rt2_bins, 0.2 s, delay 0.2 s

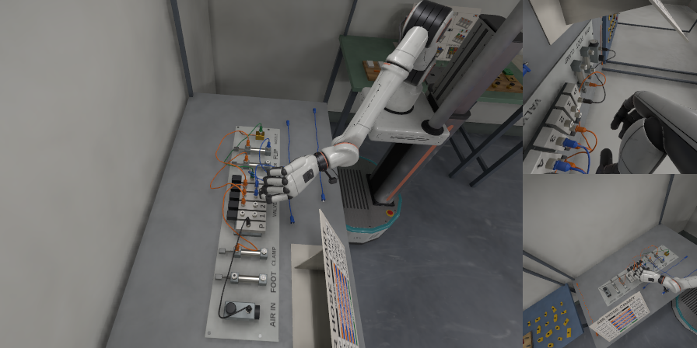R 642 498 160, 86 -23 -46, 33 93 16, 25, tips 23 34 155, 24 99 156, 9 62 105, -14 57 94, -30 55 85. Base. Camera 666 1008 903, -2 -60 -80, -100 -4 6

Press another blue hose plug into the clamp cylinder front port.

0 116 127 135 149 133 160 207 128 128 128 128 128 128 128 128 128 128 128 128 128 128 128 128 128 128
